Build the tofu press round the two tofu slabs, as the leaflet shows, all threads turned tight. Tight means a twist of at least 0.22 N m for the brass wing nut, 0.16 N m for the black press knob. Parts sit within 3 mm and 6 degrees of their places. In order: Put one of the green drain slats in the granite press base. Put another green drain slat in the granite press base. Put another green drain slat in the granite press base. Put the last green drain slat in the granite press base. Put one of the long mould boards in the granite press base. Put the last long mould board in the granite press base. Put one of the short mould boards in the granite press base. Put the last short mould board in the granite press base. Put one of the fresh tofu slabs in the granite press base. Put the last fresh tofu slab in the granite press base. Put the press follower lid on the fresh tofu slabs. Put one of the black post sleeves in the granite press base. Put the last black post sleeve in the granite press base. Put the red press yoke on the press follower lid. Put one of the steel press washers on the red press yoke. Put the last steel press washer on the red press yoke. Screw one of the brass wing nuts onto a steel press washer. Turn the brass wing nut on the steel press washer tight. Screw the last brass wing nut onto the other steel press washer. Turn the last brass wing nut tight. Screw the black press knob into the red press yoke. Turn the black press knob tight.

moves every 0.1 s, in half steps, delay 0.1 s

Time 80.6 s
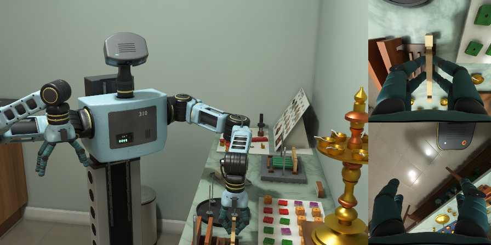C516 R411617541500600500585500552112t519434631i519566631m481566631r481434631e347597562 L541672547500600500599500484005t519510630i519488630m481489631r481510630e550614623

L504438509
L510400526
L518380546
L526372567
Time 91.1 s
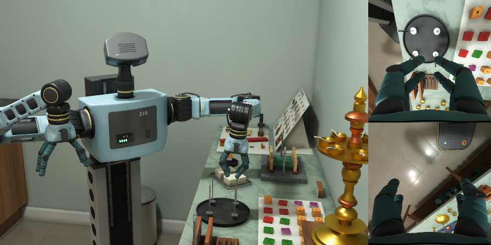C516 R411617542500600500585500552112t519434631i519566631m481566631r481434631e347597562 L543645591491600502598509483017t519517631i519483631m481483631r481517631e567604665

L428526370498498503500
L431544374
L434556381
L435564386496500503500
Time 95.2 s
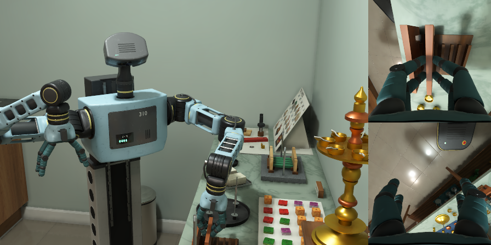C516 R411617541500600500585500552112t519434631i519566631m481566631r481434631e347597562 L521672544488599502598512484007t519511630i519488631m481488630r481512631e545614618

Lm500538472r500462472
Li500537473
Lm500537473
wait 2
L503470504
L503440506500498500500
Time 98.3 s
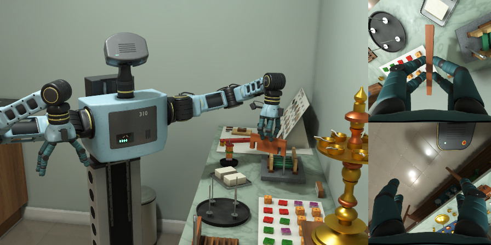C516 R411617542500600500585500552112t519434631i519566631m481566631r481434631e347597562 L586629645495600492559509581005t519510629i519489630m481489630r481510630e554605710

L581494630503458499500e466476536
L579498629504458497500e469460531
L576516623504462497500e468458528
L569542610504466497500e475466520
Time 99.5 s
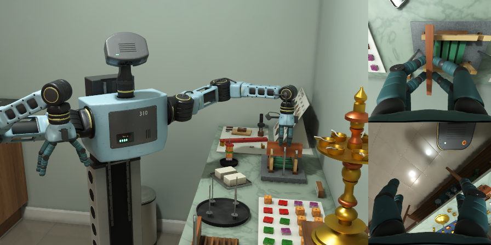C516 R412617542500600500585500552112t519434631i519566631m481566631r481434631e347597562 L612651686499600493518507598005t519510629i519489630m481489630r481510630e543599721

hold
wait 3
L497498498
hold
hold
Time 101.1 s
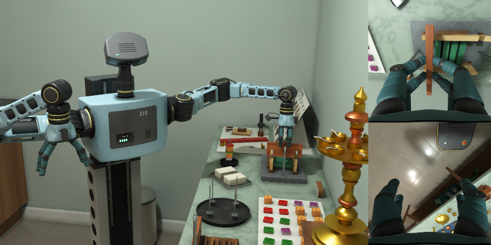C516 R411617542500600500585500552112t519434631i519566631m481566631r481434631e347597562 L612651686499600493518507598005t519510629i519489630m481489630r481510630e543599721

L498508499
L498508499497500501500
L497510501
L499512502
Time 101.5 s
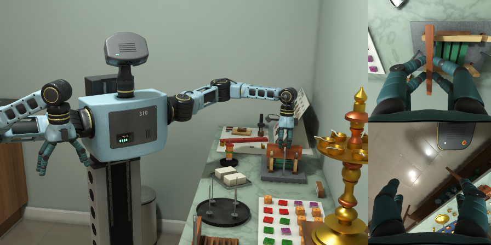C516 R412617542500600500585500552112t519434631i519566631m481566631r481434631e347597562 L612653685498600492518508598005t519510629i519489630m481489630r481510630e543599720

L497512501
L497512501
L497510501
L497512501
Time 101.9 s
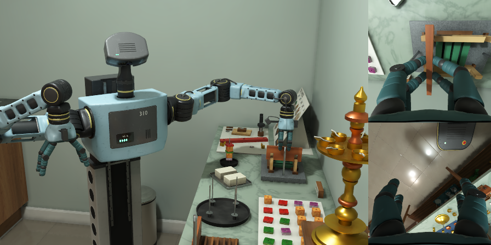C516 R411617542500600500585500552112t519434631i519566631m481566631r481434631e347597562 L612656685498600492518508598005t519510629i519489630m481489630r481510630e543599720

L497512501
L497512501
L499510502
L499512502
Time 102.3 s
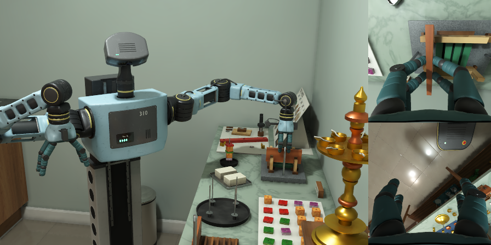C516 R411617542500600500585500552112t519434631i519566631m481566631r481434631e347597562 L612658686498600492518508598005t519510629i519489630m481489630r481510630e543599720

L497512501
L497512501t500478487i500537471m500537472
L497510501497500501500
L499512502496500500500
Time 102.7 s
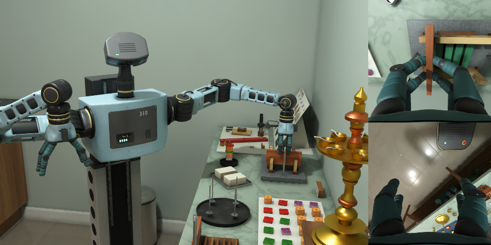C516 R412617542500600500585500552112t519434631i519566631m481566631r481434631e347597562 L612661686498600492518508598005t519510629i519489630m481489630r481510630e543599720

L498512503495500502500
L498512503
L499512502
L497512501
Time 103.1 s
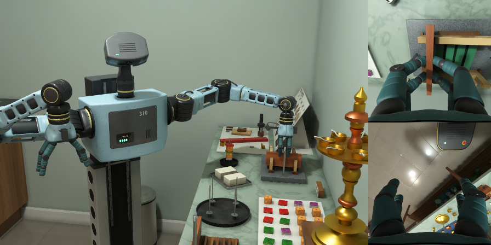C516 R411617542500600500585500552112t519434631i519566631m481566631r481434631e347597562 L612663686497599489518511598005t519511629i519489630m481489630r481511630e543600720

L497512501
L497512501503500499500
L498512499504500497500
L498512499504500497500
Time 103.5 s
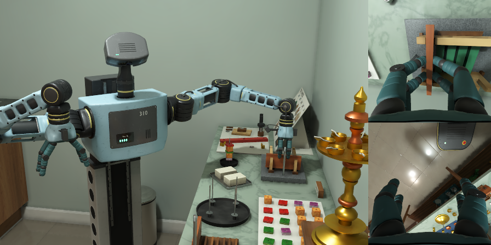C516 R411617542500600500585500552112t519434631i519566631m481566631r481434631e347597562 L612665686497599489518511598005t519511629i519489630m481489630r481511630e544600720

L498510499504500497500
L497510501503500499500e503510499
L497510501e500506500
Le500504500
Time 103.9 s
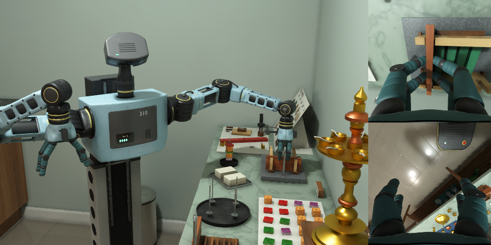C516 R411617542500600500585500552112t519434631i519566631m481566631r481434631e347597562 L612668686498600492518509598005t519511629i519490630m481489630r481511630e544600720

hold
R497500501
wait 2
Lt500488495i500521488m500521489r500479489
Lt500500499i500500501m500499500r500500499
Lt500502500i500498500m500498500r500502500
Lt500502500i500498500m500498500r500502500
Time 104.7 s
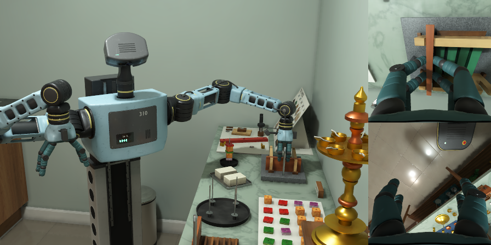C516 R411617542500600500585500552112t519434631i519566631m481566631r481434631e347597562 L612668686498600492518508598007t519512630i519489630m481488630r481512630e544601720

hold
hold
L497484501
L497456501
L495420497500502500500
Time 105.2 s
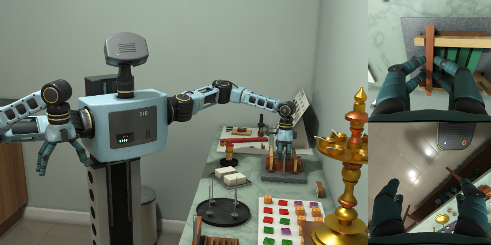C516 R411617542500600500585500552112t519434631i519566631m481566631r481434631e347597562 L612668686498600492518508598011t519514630i519486630m481486630r481514630e544601720

L491388491500504500500i500499500m500499500r500501500e493494505
L480374478500508500500t500501500i500498500m500498500r500502500
L464378457500514500500t500502501i500497501m500498501r500503501
L447406431502522501500t500503501
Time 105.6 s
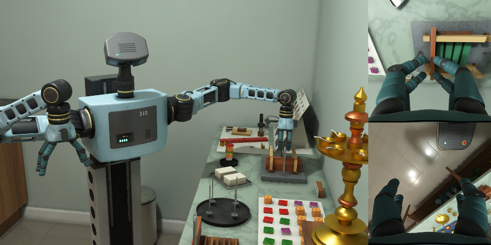C516 R411617542500600500585500552112t519434631i519566631m481566631r481434631e347597562 L611652684498600492520508598012t519514630i519486630m481485630r481514630e543599721

L426444406502532501500m500498500
L414476388502538501500m500499500r500501500e512508491
L408496382502540501500i500499500
L405504378500540500500
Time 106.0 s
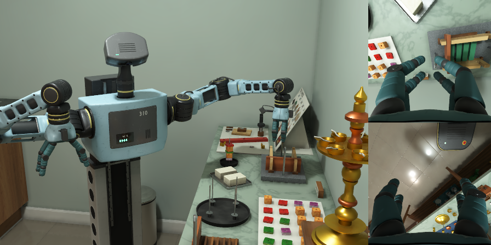C516 R411617542500600500585500552112t519434631i519566631m481566631r481434631e347597562 L601640670498600494536507593017t519517631i519484631m481484631r481516631e543598720

L405506378500540500500
L404508377500540500500
L404506377500542500500
L404508377499542502500
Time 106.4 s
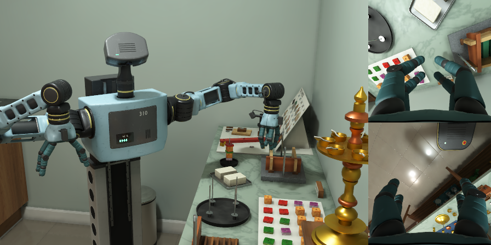C516 R411617542500600500585500552112t519434631i519566631m481566631r481434631e347597562 L585641649497600496556505583017t519517631i519483631m481483631r481517631e548600716

L405506378499542502500
L404508380500540500500
L403506379500540500500
L404508377500540500500
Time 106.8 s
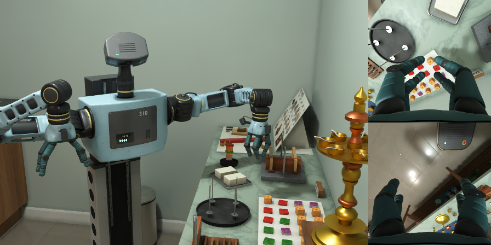C516 R411617542500600500585500552112t519434631i519566631m481566631r481434631e347597562 L570642628497600497575504567017t519517631i519483631m481483631r481517631e558603703

L404506377500540500500e544530364
L405508378498540499500e529524354
L404506380498542499500e516518353
L404506380498542499500
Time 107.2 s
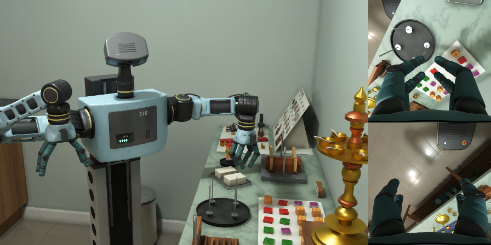C516 R411617541500600500585500552112t519434631i519566631m481566631r481434631e347597562 L554643606497600499588503547017t519517631i519483631m481483631r481517631e567608680

L404506380498540499500
L404510380498540499500e477492357
L406514381498540499500
L410526383499540497500
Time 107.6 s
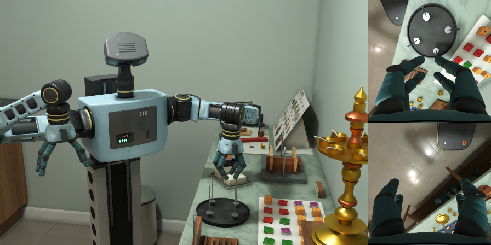C516 R411617541500600500585500552112t519434631i519566631m481566631r481434631e347597562 L538644585497600500597503525017t519517631i519483631m481483631r481517631e566610654

L412542387497538496500
L415556390497536498500
L418564397497534498500
L427560409497532498500
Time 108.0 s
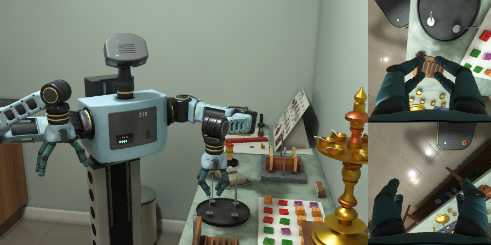C516 R411617541500600500585500552112t519434631i519566631m481566631r481434631e347597562 L524651565499600501600501502017t519517631i519483631m481483631r481517631e557610632

L442550428497526498500
L461534451496518500500
L480520475
hold
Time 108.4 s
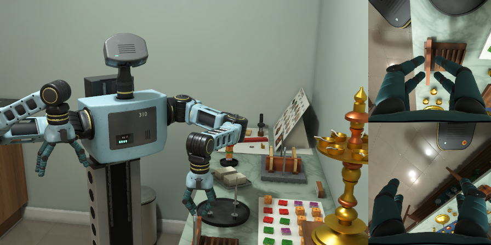C516 R411617541500600500585500552112t519434631i519566631m481566631r481434631e347597562 L513659551500600501599500486017t519517631i519483631m481483631r481517631e546613619

hold
hold
hold
hold
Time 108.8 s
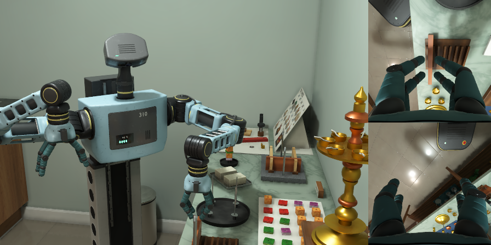C516 R411617541500600500585500552112t519434631i519566631m481566631r481434631e347597562 L512661550500600500599500485017t519517631i519483631m481483631r481517631e546613618

hold
L503500504
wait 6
L500512491
L499526481
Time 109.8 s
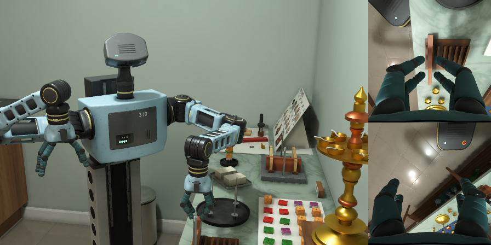C516 R411617541500600500585500552112t519434631i519566631m481566631r481434631e347597562 L512661550500600500599500485017t519517631i519483631m481483631r481517631e546613619

L498540478501500498500
L498546483
L500546491
L499540497
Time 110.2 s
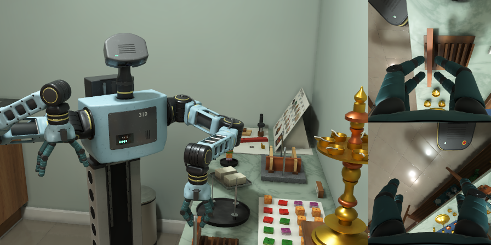C516 R411617541500600500585500552112t519434631i519566631m481566631r481434631e347597562 L512667546500600501599500485017t519517631i519483631m481483631r481517631e543615616

L501528503
hold
hold
hold
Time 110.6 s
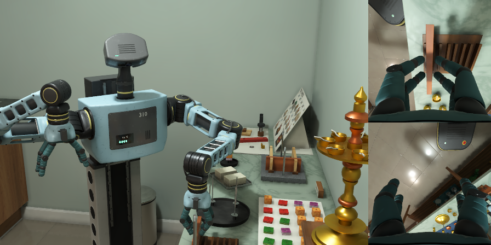C516 R411617541500600500585500552112t519434631i519566631m481566631r481434631e347597562 L512672545500600500599500485017t519517631i519483631m481483631r481517631e542618616

hold
Lt500496500i500505500m500504500r500495500
hold
Lt500496500i500505500m500504500r500495500
Lt500496500i500505500m500504500r500495500
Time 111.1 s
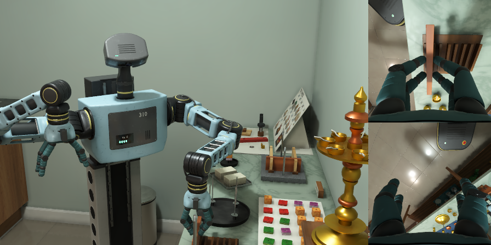C516 R411617541500600500585500552112t519434631i519566631m481566631r481434631e347597562 L512672546500600500599500485011t519514631i519486631m481486631r481513631e542618616

Lt500501500i500502499m500501500r500499499
Lt500490496i500517492m500516493r500483492
Lt500480489i500531481m500531482r500469481
Lt500473483i500538471m500538471r500461471
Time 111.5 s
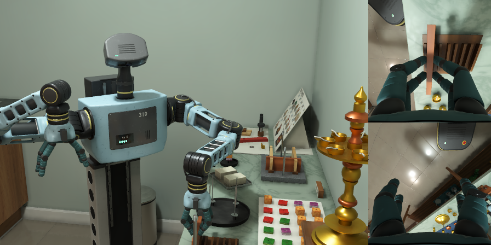C516 R411617541500600500585500552112t519434631i519566631m481566631r481434631e347597562 L512672546500600500599500485007t519512630i519489631m481488631r481511631e542618616

Lt500475484i500538472m500537472r500462472
Lt500476485
Lt500476486
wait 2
L503472504
L505444503
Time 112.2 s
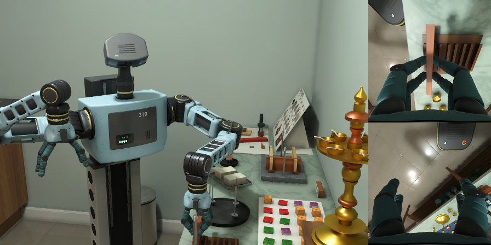C516 R411617541500600500585500552112t519434631i519566631m481566631r481434631e347597562 L512672546500600500599500485005t519511629i519490630m481489630r481510630e542618616

L513410505500494500500
L523388508500490500500
L537372512500482500500
L549370514500478500500
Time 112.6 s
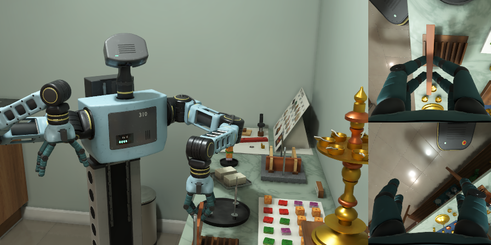C516 R411617541500600500585500552112t519434631i519566631m481566631r481434631e347597562 L514657546500600500599500489005t519511629i519490630m481489630r481510630e543612616

L557372516500474500500e514432512
L555380517500474500500e513420518
L547398515500478500500e506420515
L534422512500484500500e500440509
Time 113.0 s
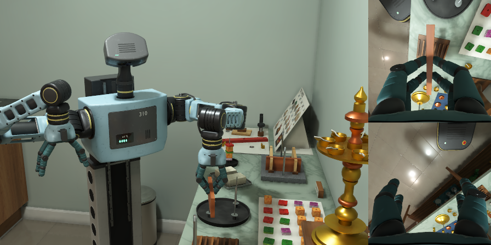C516 R411617541500600500585500552112t519434631i519566631m481566631r481434631e347597562 L523636548500600500600500503005t519511629i519490630m481489630r481510630e546601619

L521452507500490500500e497466505
hold
hold
hold
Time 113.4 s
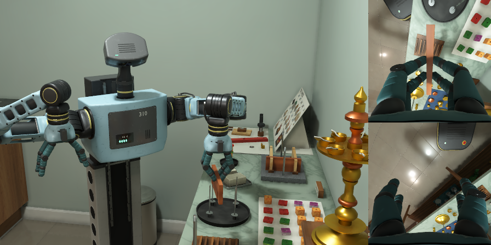C516 R411617541500600500585500552112t519434631i519566631m481566631r481434631e347597562 L527628549500600500600500509005t519511629i519490630m481489630r481510630e546593621

hold
B499503503
B496510511
B492521524
B487533536
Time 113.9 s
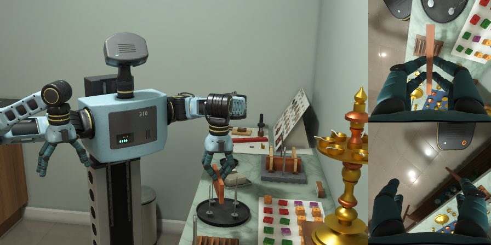C516 R413617542500600501585499553112t519434631i519566631m481566631r481434631e349597562 L528628551500600500599499510005t519511629i519490630m481489630r481510630e548593623

B483543547
B480550556
L501498507 B477556564
B475560568
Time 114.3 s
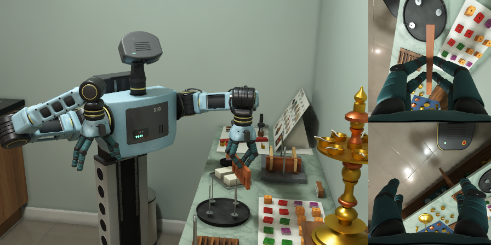C516 R439617555500600500577500564112t519434631i519566631m481566631r481434631e372597566 L553628579500600500597500523005t519511629i519490630m481489630r481510630e562593653

B474561570
B474560569
B475558566
B477554561
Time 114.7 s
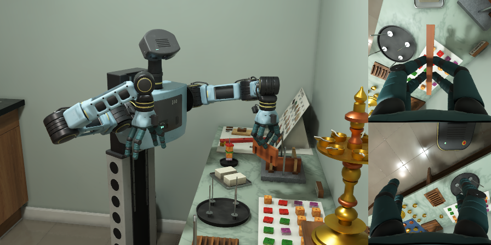C516 R474617580500600500562500578112t519434631i519566631m481566631r481434631e406597577 L580628627500600500591500543005t519511629i519490630m481489630r481510630e574593701

B480547554
B484539544
B489529533
B494518520
